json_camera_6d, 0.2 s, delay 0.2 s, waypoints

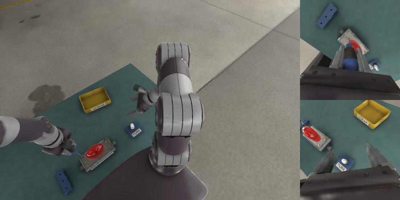R -101 40 801, -73 36 58, 5 -82 57, 85. L -349 211 641, 0 55 84, 22 -81 54, 30. Base. Camera 857, 0 -58 -82
{"right": {"position": [-0.101, 0.040, 0.801], "rotation": [-0.682, -0.441, -0.584, 0.045, -0.822, 0.568], "gripper": 0.085}, "left": {"position": [-0.349, 0.211, 0.641], "rotation": [-0.974, -0.187, 0.124, 0.225, -0.814, 0.535], "gripper": 0.030}, "base": [0.000, 0.000, 0.000]}

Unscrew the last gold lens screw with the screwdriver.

{"right": {"position": [-0.101, 0.040, 0.801], "rotation": [-0.681, -0.439, -0.586, 0.044, -0.823, 0.566], "gripper": 0.085}, "left": {"position": [-0.342, 0.222, 0.635], "rotation": [-0.794, -0.510, 0.331, 0.608, -0.665, 0.434], "gripper": 0.021}, "base": [0.000, 0.000, 0.000]}
